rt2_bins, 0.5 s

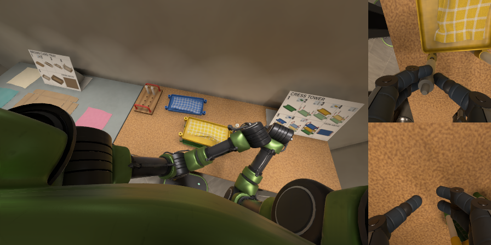R 436 -375 163, 0 0 -100, -82 57 0, 21, tips 0 -20 145, 12 18 146, -12 18 147. L 362 -213 233, -8 2 -100, 96 -26 -8, 5, tips 0 13 144, 12 -4 144, -12 -15 147. Base. Camera 95 12 870, 45 10 -89, 22 -97 0

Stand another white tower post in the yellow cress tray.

0 128 128 128 128 128 128 213 128 128 128 128 128 128 128 128 128 128 128 126 128 128 128 255 128 128 128 128 128 128 128 128 128 128 128 128
